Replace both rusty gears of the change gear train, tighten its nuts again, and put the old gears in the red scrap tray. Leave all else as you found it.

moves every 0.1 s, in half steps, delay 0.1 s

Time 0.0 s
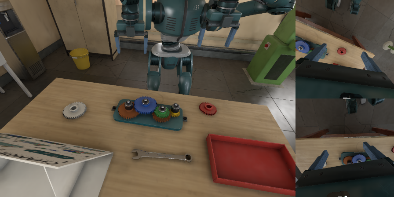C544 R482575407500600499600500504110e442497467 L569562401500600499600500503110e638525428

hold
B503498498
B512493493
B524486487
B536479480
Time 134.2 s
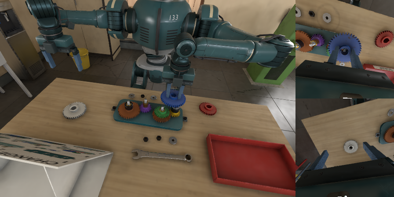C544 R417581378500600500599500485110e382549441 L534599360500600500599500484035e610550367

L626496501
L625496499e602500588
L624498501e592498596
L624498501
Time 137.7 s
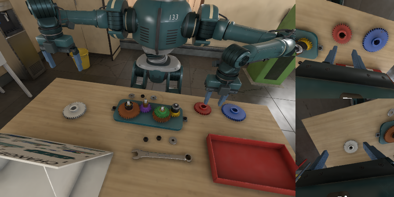C544 R417581378499600500599501485110e382549441 L566605356501600500599499484046e634553388

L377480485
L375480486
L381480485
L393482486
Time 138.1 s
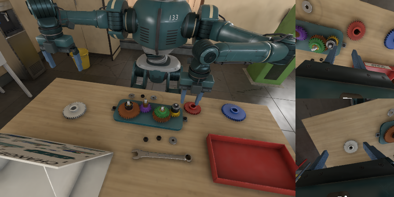C544 R417581378500600500599500485110e382549440 L537600352501600500599499484046e607550365

L406488488e415484465
L428512491
L449536493
L475552497
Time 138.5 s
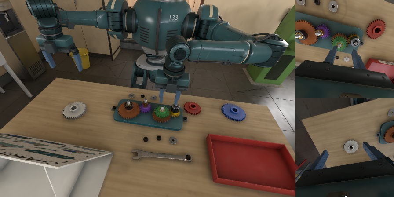C544 R417581379500600500599500485110e382550440 L520599350501600500599499484046e594549360

L493554500
L500544500
L500528500
L500514500
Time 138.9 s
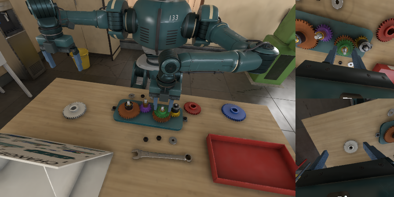C544 R417581378500600500599500485110e382550440 L516610350500600500599500484046e591555359

L500506500500500500479
hold
hold
hold
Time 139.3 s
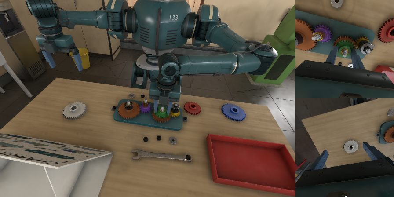C544 R417581378500600500599500485110e382550440 L516611350500600500599500484035e591555359

hold
hold
L500496500
L500476500
L500452500
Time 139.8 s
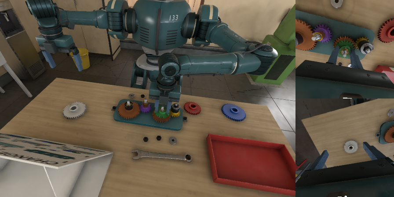C544 R417581378500600500599500485110e382550440 L516611350500600500599500484035e591555359

L500442500
L500446500
L500466500
L500486500
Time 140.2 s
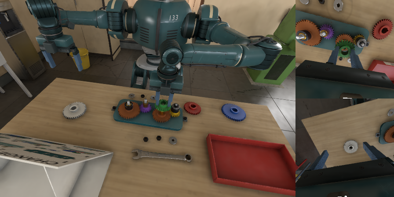C544 R417581378500600500599500485110e382550440 L516600350500600500599500484035e591550359

hold
hold
L507500517
L517500541
L528498571
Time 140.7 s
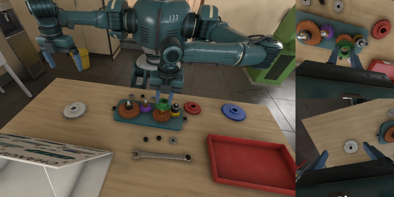C544 R417581378500600500599500485110e382550440 L517599351500600500599500484035e592549360

L536498588
L536500591
L535504583
L528520568
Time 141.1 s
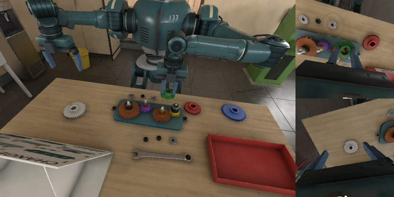C544 R417581379500600500599500485110e382550440 L524599368500600500599500484035e599550362

L520540548e514514505
L511560527
L503568510
L499564502
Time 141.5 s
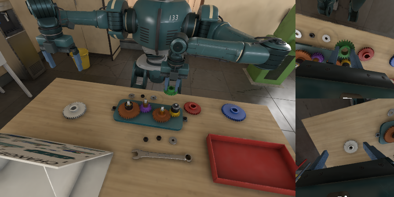C544 R417581379500600500599500485110e382550440 L528607378500600500599500484035e602553363

L500552500
L500536500
L500522500
L500510500
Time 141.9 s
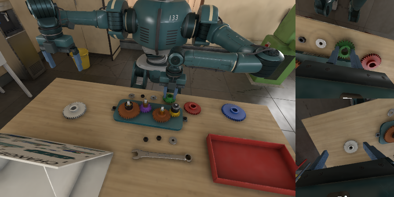C544 R417581378500600500599500485110e382550440 L528619379500600500599500484035e602560363

L500504500
hold
hold
L500498500
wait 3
L500500500500500500514
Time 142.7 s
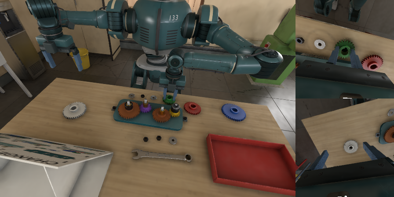C544 R417581378500600500599500485110e382550440 L528620379500600500599500484035e602561363

L500500500500500500511
hold
hold
L500492500
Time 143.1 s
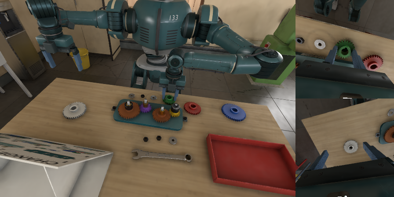C544 R417581378500600500599500485110e382550440 L528620379500600500599500484046e602561363

L500472500
L497452498
L487436494
L470436487
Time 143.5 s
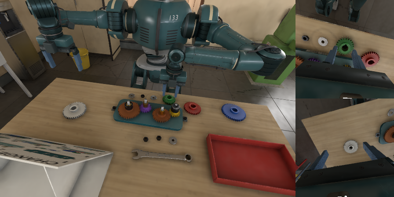C544 R417581378500600500599500485110e382550440 L528613378500600500599500484046e602558363

L444452475
L420468464500500500500
L403476454
L392476449
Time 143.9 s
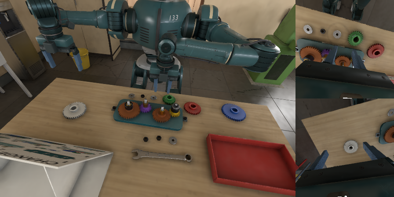C544 R417581378500600500599500485110e382550440 L512603371501600500599499484046e586552358

L389476449
L397478452
L408482457
L421494462
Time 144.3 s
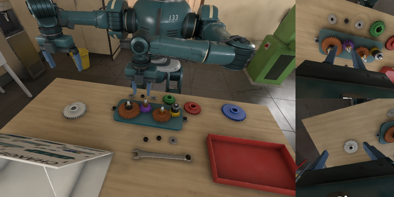C544 R417581378500600500599500485110e382550440 L492599362501600501599499484046e569550357

L440518470
L460542480
L482554490
L495552497
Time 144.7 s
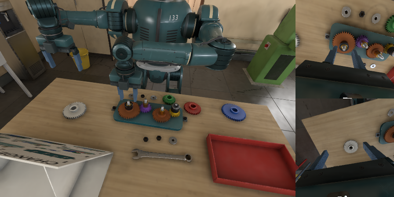C544 R417581378500600500599500485110e382550440 L481605357501600501599499484046e556552359

L500538500
L500526500
hold
L501504498500500500479
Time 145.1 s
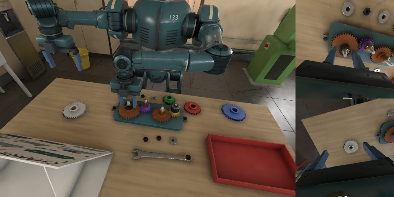C544 R417581378500600500599500485110e382550440 L481611357500600500599500484046e556555359

hold
hold
hold
L500492500
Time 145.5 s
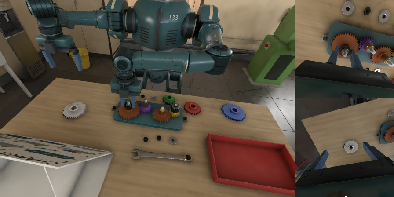C544 R417581379500600500599500485110e382550440 L481611357500600500599500484035e556555358

L500470500
L500450500
L500442500
L500452500
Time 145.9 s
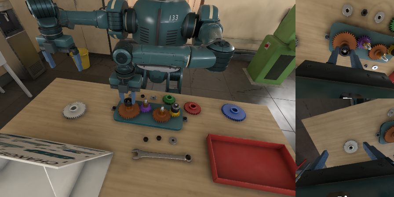C544 R417581379500600500599500485110e382550440 L481604357500600500599500484035e556553358

L500472500
hold
hold
L504502476
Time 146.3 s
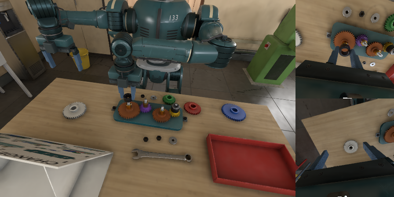C544 R417581378500600500599500485110e382550440 L481599357500600500599500484035e556549359

L510504451
L517508419
L521510400
L520514402499500502500
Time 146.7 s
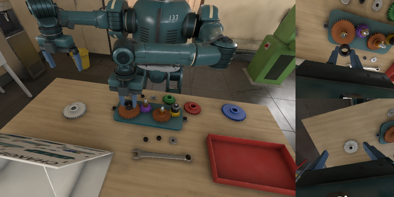C544 R417581378500600500599500485110e382550440 L484601341500600501599500484035e557550358

L517522419
L511546446
L505568472
L501574491
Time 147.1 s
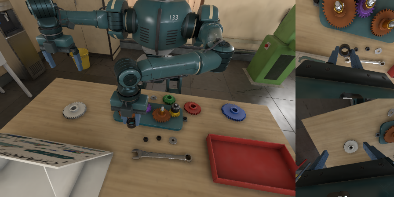C544 R417581378500600500599500485110e382550440 L486610329500600500599500484035e556555359

L500562497
L500546500
L499528502
L500514500
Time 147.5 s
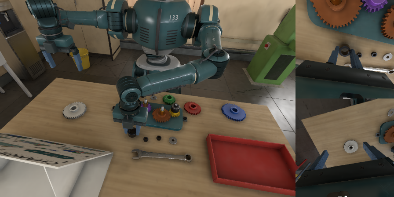C544 R417581378500600500599500485110e382550440 L486620329500600500599500484035e555559359

hold
L500504500
hold
hold
L500500500
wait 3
L500500500500500500514
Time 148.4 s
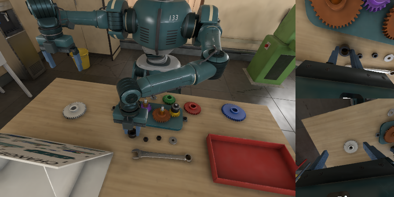C544 R417581379500600500599500485110e382550440 L486620329500600500599500484035e555560359

L500500500500500500511
hold
hold
L500494500
L500476500
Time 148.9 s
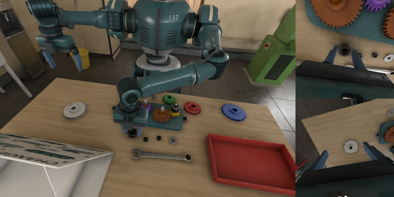C544 R417581378500600500599500485110e382550440 L486620329500600500599500484046e555560359

L500456507
L496442524
L491438545
L485442567
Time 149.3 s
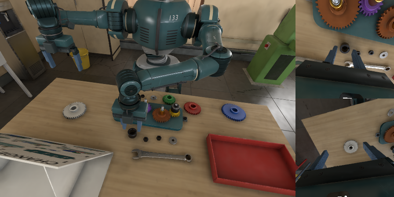C544 R417581378500600500599500485110e382550440 L486612331500600500599500484046e556556358

L483452583
L482458585
L484470575
L487490564
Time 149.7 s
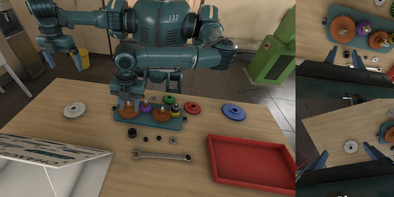C544 R417581379500600500599500485110e382550440 L483601347500600499599500484046e558551358

L490516549
L494546525
L497564508
L500562500
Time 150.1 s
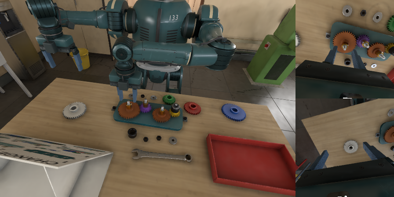C544 R417581379500600500599500485110e382550440 L481606357500600500599500484046e556554358

L500550500
L501532498
L500520500
L500510500
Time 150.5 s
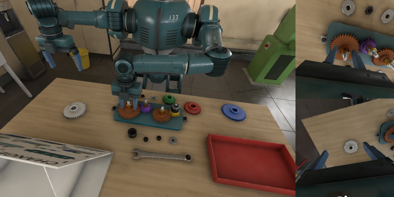C544 R417581378500600500599500485110e382550440 L481615357500600500599500484046e556557359

L500504500
hold
L500500500500500500479
hold
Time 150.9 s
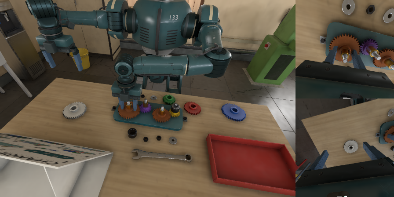C544 R417581378500600500599500485110e382550440 L481616357500600500599500484045e556558359

hold
hold
L500492500
L500474500
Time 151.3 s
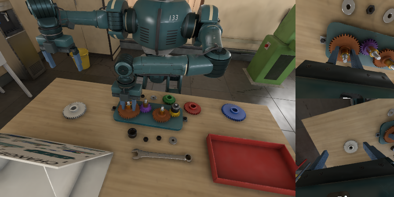C544 R417581378500600500599500485110e382550440 L481616357500600500599500484035e556558359

L500452500
L500436500
L500432500
L500440500
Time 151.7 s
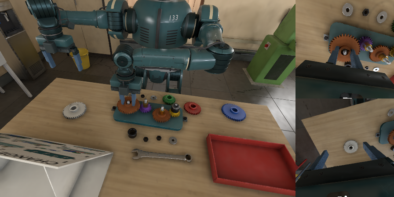C544 R417581378500600500599500485110e382550440 L481607357500600500599500484035e556554358

L498454499
L500476500
L500490500
hold
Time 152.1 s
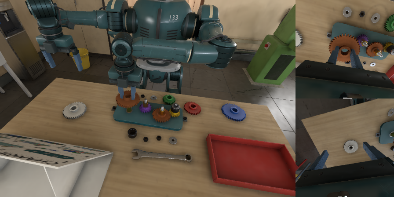C544 R417581378500600500599500485110e382550440 L481599357500600500599500484035e556549359

hold
L519498497
L545498492
L576496485
L597496483
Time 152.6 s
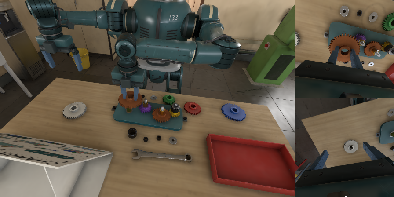C544 R417581378500600500599500485110e382550440 L487599356500600500599500484035e565550357

L613498479
L617498479
L617498479
L617498479
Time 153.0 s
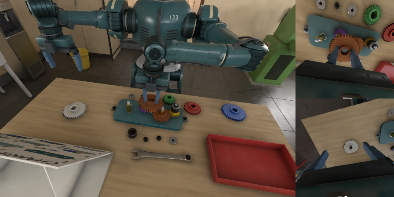C544 R417581378500600500599500485110e382550440 L507599352499600500599501484035e583550358

L617498479
L617498479
L617498479
L613496479
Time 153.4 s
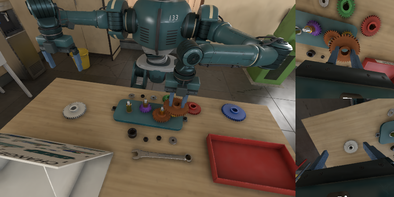C544 R417581378500600500599500485110e382550440 L535600347499600500599501484035e611552367

L601496481
L590500483
L570518488
L552538492e534506528
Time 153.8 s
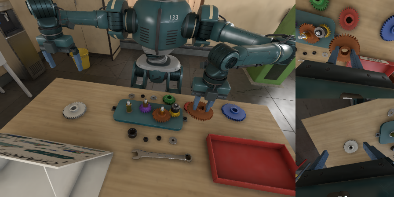C544 R417581378500600500599500485110e382550440 L556600342500600500599500484035e624554377

L527556497
L511566498
L500562500
L500550500
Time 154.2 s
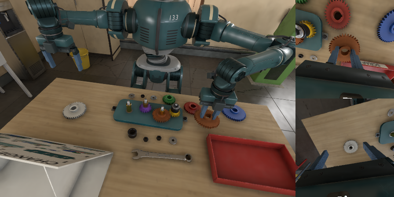C544 R417581378500600500599500485110e382549440 L561612342500600500599500484035e627556380

L499534502
L500522500
L499508502
hold
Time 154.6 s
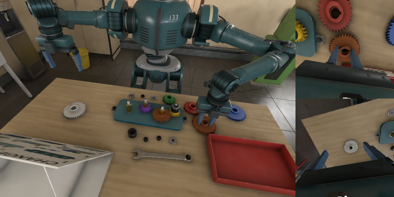C544 R417581378500600500599500485110e382549440 L561620342500600500599500484035e626560380

L500500500
hold
hold
L500496500
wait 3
L500500500500500500514
L500502500500500500511
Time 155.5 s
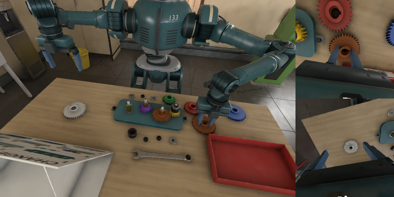C544 R417581378500600500599500485110e382549440 L561620342500600500599500484035e626560380

L500504500
hold
L500496500
L500476500
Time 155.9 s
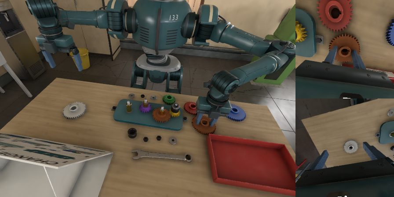C544 R417581378500600500599500485110e382549440 L561620342500600500599500484046e626560380

L494452501500502500500
L479436505500506500500
L458438507500510500500
L430452512500512500500
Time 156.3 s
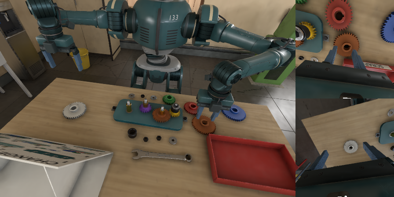C544 R417581379500600500599500485110e382549440 L558610342500600500598500481046e626557379

L408466516501514498500
L391470519500518500500
Re500502500 L387470521500518500500e411482445
L393472520500516500500e410478454
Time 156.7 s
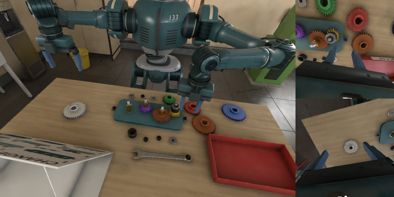C544 R417581378500600500599500485110e382550440 L535602346500600500595500468046e608553366

L404478518500514500500
L420494513502512501500
L440516509500510503500
L467546506
